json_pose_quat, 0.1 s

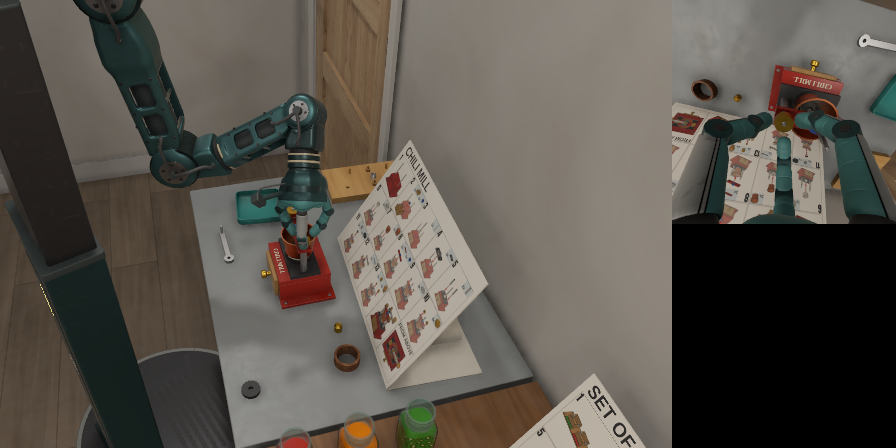R 285 -222 175, 0 -1 -100, 61 79 0, 29, tips 0 -25 152, 20 12 152, -17 10 151. Base. Camera -211 -985 1025, 45 59 -67, 81 -58 3
{"arm": {"position": [0.285, -0.222, 0.175], "rotation": [0.001, 0.320, 0.947, -0.002], "gripper": 0.029, "thumb": [0.000, -0.025, 0.152], "index": [0.020, 0.012, 0.152], "middle": [-0.017, 0.010, 0.151]}, "base": [0.000, 0.000, 0.000]}

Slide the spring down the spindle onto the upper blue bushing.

{"arm": {"position": [0.306, -0.229, 0.199], "rotation": [0.012, 0.290, 0.957, -0.013], "gripper": 0.031, "thumb": [0.000, -0.024, 0.152], "index": [0.021, 0.012, 0.152], "middle": [-0.020, 0.011, 0.152]}}
